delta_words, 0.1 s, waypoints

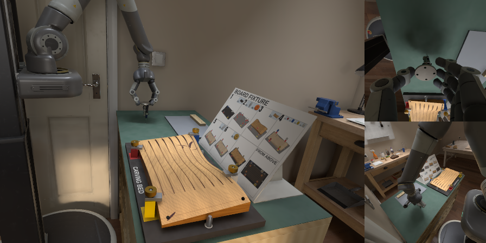R -177 286 1146, 10 97 -21, 94 -2 33, 52, tips 0 -37 176, 30 33 178, 0 38 178, -30 34 178. Base. Camera 407, 3 32 95, 100 -9 0

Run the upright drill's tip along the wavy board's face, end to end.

R right 2 up 1 near 2 tipaway 10 tipleft 3 close 15t500503499i500500500m500495499r500500500 B500500500
